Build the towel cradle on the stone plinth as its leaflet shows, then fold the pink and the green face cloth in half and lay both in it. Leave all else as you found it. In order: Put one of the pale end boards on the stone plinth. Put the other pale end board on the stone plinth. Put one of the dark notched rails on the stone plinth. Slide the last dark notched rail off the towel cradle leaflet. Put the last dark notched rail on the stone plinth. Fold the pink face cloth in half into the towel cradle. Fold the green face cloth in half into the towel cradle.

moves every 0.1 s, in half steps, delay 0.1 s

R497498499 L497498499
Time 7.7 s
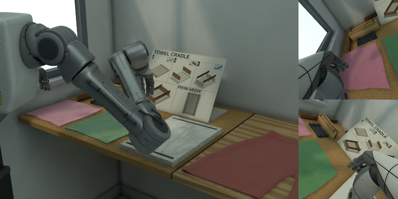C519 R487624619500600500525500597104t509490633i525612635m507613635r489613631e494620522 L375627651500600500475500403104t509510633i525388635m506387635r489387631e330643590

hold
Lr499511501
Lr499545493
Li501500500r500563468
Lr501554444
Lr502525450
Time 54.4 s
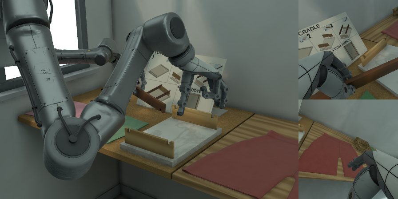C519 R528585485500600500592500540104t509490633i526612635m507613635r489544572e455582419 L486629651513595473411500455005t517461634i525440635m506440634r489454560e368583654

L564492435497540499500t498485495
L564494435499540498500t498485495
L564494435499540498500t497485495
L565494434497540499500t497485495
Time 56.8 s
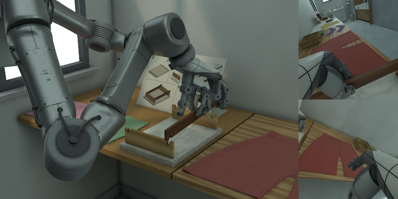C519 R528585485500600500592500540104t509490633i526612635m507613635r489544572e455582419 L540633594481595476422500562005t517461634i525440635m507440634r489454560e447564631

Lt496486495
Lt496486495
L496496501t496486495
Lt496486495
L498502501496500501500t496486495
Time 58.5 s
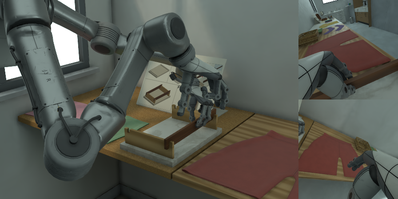C519 R528585485500600500592500540104t509490633i526612635m507613635r489544572e455582419 L540644594479594471422502563005t517461634i525440635m507440634r489454560e453563619

L494500502t495486495
Lt495486495
Lt495486495
Lt495486495
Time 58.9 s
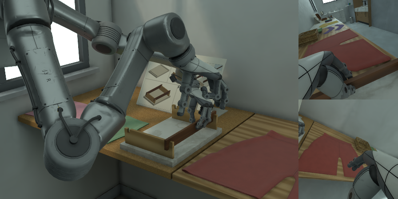C519 R528585485500600500592500540104t509490633i526612635m507613635r489544572e455582419 L540645594479594472422502563005t517461634i525440635m507440634r489454560e454563618

Lt495486495
Lt495486495
Lt495486495
Lt495486495
L492496501t495486495
Lt495486495
Lt495486495
Lt495486495
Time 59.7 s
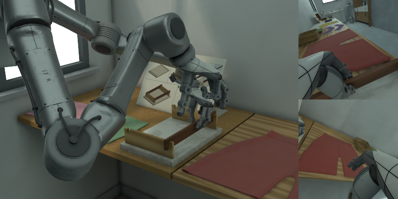C519 R528585485500600500592500540104t509490633i526612635m507613635r489544572e455582419 L540645594479594472422502563007t516462634i525439635m507439635r489454560e453563619

Lt495486495
Lt496489497i499506498m499505498
Lt499496499i500502499m500502499
Lt500501500i500499500m500499500
hold
Lt500501500i500499500m500499500
Lt500501500
Lt500503500i500497500m500497500
Lt499506500i500492500m500493500r500501503
Lt499505500i500493500r500501505
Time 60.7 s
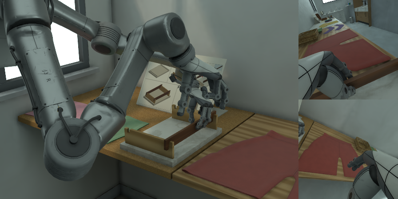C519 R528585485500600500592500540104t509490633i526612635m507613635r489544572e455582419 L540645594479594472422502563012t516465634i525436635m507437635r489454560e453563619

Lt500502500r500501507
L494490500r500501506
L496468499r500501505
L492444503t500501500i500499500m500498500r500502504
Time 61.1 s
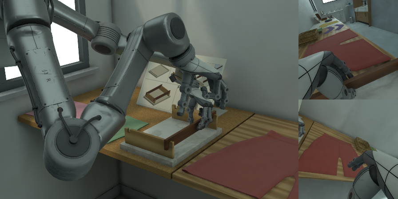C519 R528585485500600500592500540104t509490633i526612635m507613635r489544572e455582419 L540644594479594472422502563021t516468634i525430636m507431635r489455568e452564621

L479422518499492498500e447504589
L462416537500484494500
L443432561500474489500
L431456574500468487500
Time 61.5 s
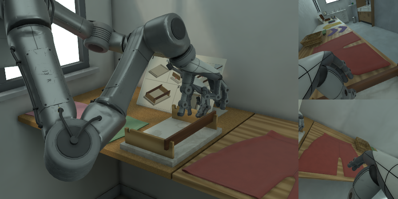C519 R528585485500600500592500540104t509490633i526612635m507613635r489544572e455582419 L536629599484595472418504557023t515469634i525429636m507429635r489457571e436566643

L425470580498464488500
L425472580498464488500
L427474580500464487500
L427476580500464487500
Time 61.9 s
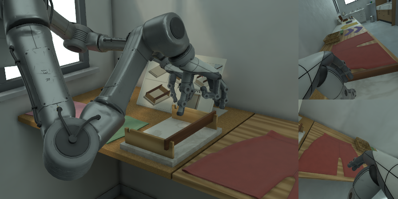C519 R528585485500600500592500540104t509490633i526612635m507613635r489544572e455582419 L522623616500595470407511535024t515469634i525429636m507429635r489457571e410571658

L427476580500466487500
L427474581502466489500
L429474581502464489500
L429476581502464487500
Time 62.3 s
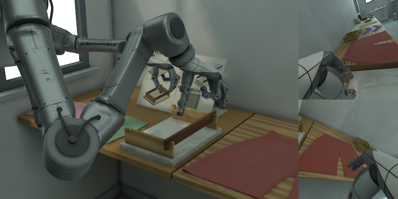C519 R528585485500600500592500540104t509490633i526612635m507613635r489544572e455582419 L509617633516595473403520511024t515469634i525429636m507429635r489457571e386574662

L429476581502464487500
L430476583502464487500
L434476588502464489500
L439478590502464489500
